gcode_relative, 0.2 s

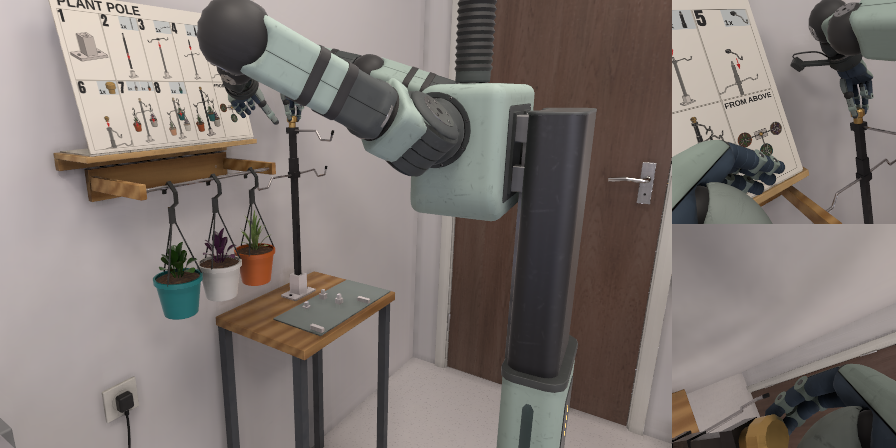R 639 -242 1263, -11 6 -99, 23 -97 -9, 23, tips 13 21 104, 20 58 105, 5 56 105, -8 36 47. L 494 65 1288, -4 -70 -71, -92 30 -24, 81, tips 13 10 103, 18 -89 104, 3 -89 105, -11 -90 102. Base. Camera -214 917 1333, 50 -82 -26, -85 -52 -1

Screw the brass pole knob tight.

T1 G91 G1 X0.0 Y-0.8 Z0.7 A0.0 B0.0 C0.0 S8.0
T2 G91 G1 X0.4 Y0.1 Z-0.1
